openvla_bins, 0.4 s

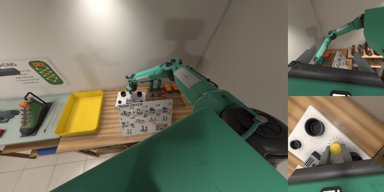R -127 -40 978, -19 47 86, 64 -61 47, 31. L -352 -12 253, 93 -22 31, 30 92 -25, 110. Base. Head -27 52. Camera 856, 0 -61 -79

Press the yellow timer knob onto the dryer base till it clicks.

125 131 132 128 128 128 63 128 128 128 128 128 128 255 128 128 128 128 128
